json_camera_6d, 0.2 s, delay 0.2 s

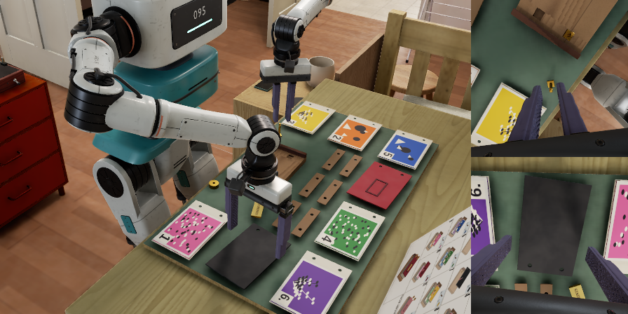R 43 170 1109, -1 81 59, -77 -39 51, 119. L 130 -114 1465, -2 81 58, -99 7 -13, 24. Base. Camera 844, 1 -81 -58
{"right": {"position": [0.043, 0.170, 1.109], "rotation": [-0.643, 0.443, -0.625, -0.766, -0.385, 0.515], "gripper": 0.119}, "left": {"position": [0.130, -0.114, 1.465], "rotation": [0.150, 0.578, -0.802, -0.989, 0.075, -0.130], "gripper": 0.024}, "base": [0.000, 0.000, 0.000]}

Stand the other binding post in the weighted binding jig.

{"right": {"position": [0.044, 0.169, 1.109], "rotation": [-0.642, 0.444, -0.625, -0.766, -0.385, 0.515], "gripper": 0.119}, "left": {"position": [0.129, -0.109, 1.470], "rotation": [0.152, 0.580, -0.800, -0.988, 0.075, -0.134], "gripper": 0.024}, "base": [0.000, 0.000, 0.000]}
